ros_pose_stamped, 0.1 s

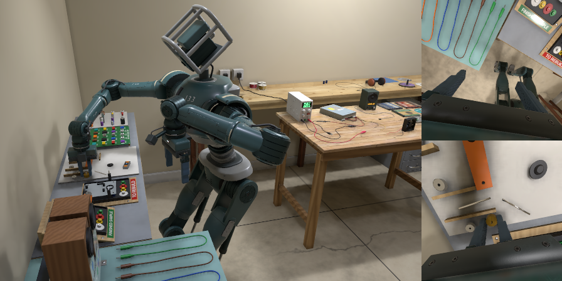R 492 -217 27, 0 0 -100, -96 26 0, 23. L 283 289 232, 0 0 -100, 0 -100 0, 110. Base. Camera 647 1144 755, -45 -79 -41, -87 49 0
right_pose: {position: {x: 0.4922, y: -0.2166, z: 0.0266}, orientation: {x: 0.607, y: -0.795, z: 0.001, w: 0.003}}
right_gripper: {position: 0.0229}
left_pose: {position: {x: 0.2834, y: 0.2888, z: 0.2323}, orientation: {x: 1.000, y: 0.000, z: -0.002, w: 0.001}}
left_gripper: {position: 0.1100}
base: {forward: 0.0000, left: 0.0000, turn_left: 0.000}

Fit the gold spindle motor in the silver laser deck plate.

right_pose: {position: {x: 0.4910, y: -0.2126, z: 0.0446}, orientation: {x: 0.607, y: -0.795, z: 0.001, w: 0.002}}
right_gripper: {position: 0.0190}
left_pose: {position: {x: 0.2837, y: 0.2885, z: 0.2325}, orientation: {x: 1.000, y: 0.000, z: -0.002, w: 0.001}}
base: {forward: -0.0001, left: 0.0001, turn_left: 0.000}
